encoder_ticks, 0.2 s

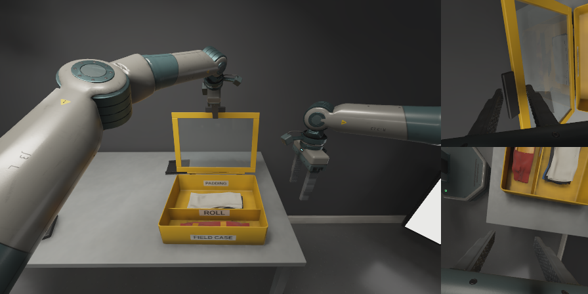R joints 112 46 -109 103 -75 84 -37, 601 -274 1092, 0 0 -100, 100 0 0, 78. L joints 115 2 -109 46 -86 66 -45, 900 21 1275, 62 0 -79, -79 1 -62, 47. Torso joints 751. Base. Head 0 29. Camera 148 -2 1503, 88 0 -48, 0 -100 0
3327,2568,808,3217,1189,3005,1632,78,3354,2070,807,2573,1067,2804,1538,47,751,0,0,2048,2048,2374

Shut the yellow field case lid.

3328,2568,808,3217,1189,3005,1633,78,3372,2094,801,2642,1057,2801,1582,47,751,0,0,2048,2048,2374
